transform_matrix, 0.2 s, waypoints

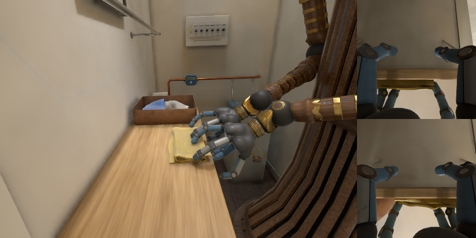R 464 -49 846, 83 1 -56, 39 71 59, 122, tips 0 -70 179, 72 0 179, 0 71 179, -70 0 179. L 462 101 845, 83 0 -56, -40 71 -59, 122, tips 0 71 179, 72 0 179, 0 -71 179, -70 0 179. Base. Camera 534 632 1202, 3 -93 -36, -100 -2 -3
right matrix: -0.401 0.391 0.828 0.464 0.705 0.709 0.006 -0.049 -0.585 0.586 -0.561 0.846; gripper: 0.122; thumb: 0.000 -0.070 0.179; index: 0.072 0.000 0.179; middle: 0.000 0.071 0.179; ring: -0.070 0.000 0.179
left matrix: -0.399 -0.398 0.826 0.462 -0.708 0.706 -0.002 0.101 -0.583 -0.586 -0.564 0.845; gripper: 0.122; thumb: 0.000 0.071 0.179; index: 0.072 0.000 0.179; middle: 0.000 -0.071 0.179; ring: -0.070 0.000 0.179
base: 0.000 0.000 0.000

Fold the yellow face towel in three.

right matrix: -0.398 0.396 0.828 0.463 0.707 0.708 0.002 -0.048 -0.585 0.585 -0.561 0.844; index: 0.073 0.001 0.178; middle: 0.000 0.072 0.179; ring: -0.071 0.000 0.179
left matrix: -0.395 -0.403 0.825 0.462 -0.711 0.703 0.003 0.099 -0.581 -0.586 -0.565 0.842; gripper: 0.123; index: 0.072 -0.001 0.179; middle: 0.001 -0.071 0.179; ring: -0.071 0.000 0.179
